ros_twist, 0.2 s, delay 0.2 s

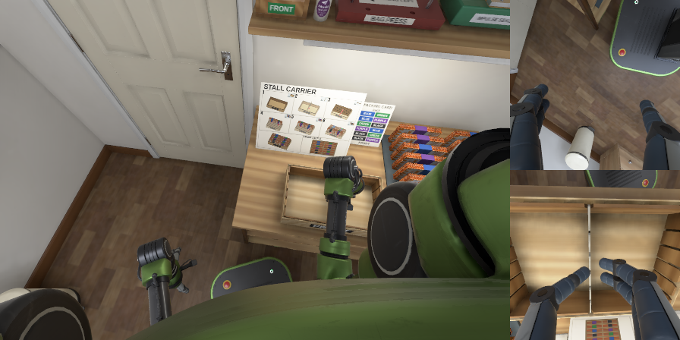R 304 -384 116, 3 4 -100, 32 95 5, 13, tips 0 -16 145, 12 14 146, -12 15 146. L 223 236 -14, 17 2 -98, -98 -10 -17, 126, tips 0 75 145, 12 -74 147, -12 -74 147. Base. Head -15 62. Camera 93 -17 904, 45 -12 -88, -26 -97 0

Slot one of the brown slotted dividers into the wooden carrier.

right_twist: {linear: {x: 0.004, y: 0.038, z: 0.005}, angular: {x: -0.03, y: 0.01, z: 0.50}}
right_gripper: {position: 0.014}
right_thumb: {thumb_x: 0.000, thumb_y: 0.000, thumb_z: 0.000}
right_index: {index_x: 0.000, index_y: 0.000, index_z: 0.000}
right_middle: {middle_x: 0.000, middle_y: 0.000, middle_z: 0.000}
left_twist: {linear: {x: 0.000, y: 0.000, z: 0.000}, angular: {x: 0.00, y: 0.00, z: 0.00}}
left_gripper: {position: 0.126}
left_thumb: {thumb_x: 0.000, thumb_y: 0.000, thumb_z: 0.000}
left_index: {index_x: 0.000, index_y: 0.000, index_z: 0.000}
left_middle: {middle_x: 0.000, middle_y: 0.000, middle_z: 0.000}
cmd_vel: {linear: {x: 0.000, y: 0.000}, angular: {z: 0.00}}
head: {pan: 0.00, tilt: 0.00}
